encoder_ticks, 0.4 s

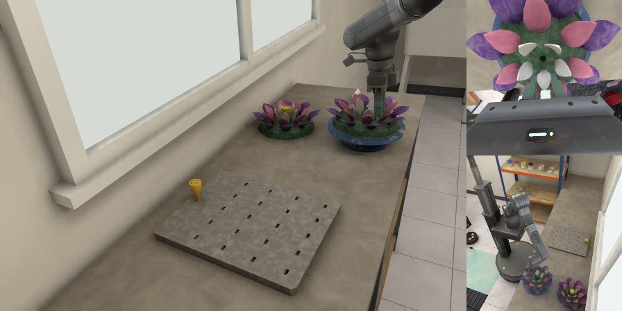R joints 43 53 67 -4 65 140, 436 -459 109, -10 0 -99, -1 -100 0, 27. Torso joints 469. Base. Camera 302 566 547, 46 -73 -50, -87 -49 -8
2535,2649,2807,1997,2787,3641,27,469,0,0,2048

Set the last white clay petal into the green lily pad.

2536,2649,2806,1997,2788,3640,42,469,0,0,2048
